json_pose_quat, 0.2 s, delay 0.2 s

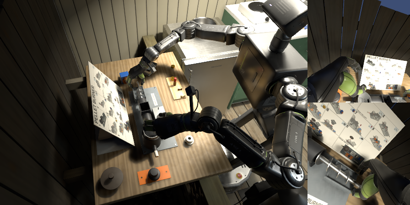R 636 -225 74, -1 0 -100, 99 10 -1, 49, tips 15 15 124, 24 78 125, 6 79 125, -10 40 66, -21 39 59. L 590 226 339, 28 -71 -64, -93 -37 0, 46, tips 15 -16 124, 23 -77 126, 6 -78 125, -10 -40 66, -22 -39 60. Base. Camera 651 668 970, -8 -63 -77, -99 14 0
{"right": {"position": [0.636, -0.225, 0.074], "rotation": [0.005, -0.670, -0.742, 0.004], "gripper": 0.049, "thumb": [0.015, 0.015, 0.124], "index": [0.024, 0.078, 0.125], "middle": [0.006, 0.079, 0.125], "ring": [-0.010, 0.040, 0.066], "little": [-0.021, 0.039, 0.059]}, "left": {"position": [0.590, 0.226, 0.339], "rotation": [0.238, 0.750, -0.509, 0.348], "gripper": 0.046, "thumb": [0.015, -0.016, 0.124], "index": [0.023, -0.077, 0.126], "middle": [0.006, -0.078, 0.125], "ring": [-0.010, -0.040, 0.066], "little": [-0.022, -0.039, 0.060]}, "base": [0.000, 0.000, 0.000]}

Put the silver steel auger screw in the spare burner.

{"right": {"position": [0.640, -0.254, 0.068], "rotation": [0.005, -0.670, -0.742, 0.005], "thumb": [0.015, 0.015, 0.125], "middle": [0.006, 0.079, 0.126]}, "left": {"position": [0.591, 0.226, 0.339], "ring": [-0.010, -0.040, 0.065], "little": [-0.022, -0.039, 0.059]}}
